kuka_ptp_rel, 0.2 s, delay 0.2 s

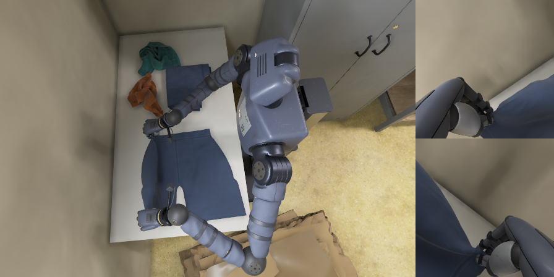R joints 23 20 -43 107 -6 -74 48, 559 -88 884, 24 0 -97, 97 0 24, 1, tips 14 36 125, 22 52 126, 2 51 127, -13 47 122, -28 49 110. L joints 26 61 -26 120 35 -66 43, 551 315 1014, 24 0 -97, -97 0 -24, 0, tips 17 -38 124, 21 -52 126, 4 -48 126, -12 -47 122, -28 -49 110. Torso joints 745. Base. Camera 284 362 2025, -2 -33 -94, -99 11 -2

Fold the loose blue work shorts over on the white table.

R: PTP_REL {A1 0.17, A2 -0.08, A3 0.04, A4 -0.50, A5 0.19, A6 0.25, A7 -0.06}
R: GRIP(0.0)
L: PTP_REL {A1 0.38, A2 -0.42, A3 -0.29, A4 -0.50, A5 -0.02, A6 -0.08, A7 -0.33}
SET_base({forward -38.0, left 0.0, turn_left 0.00})
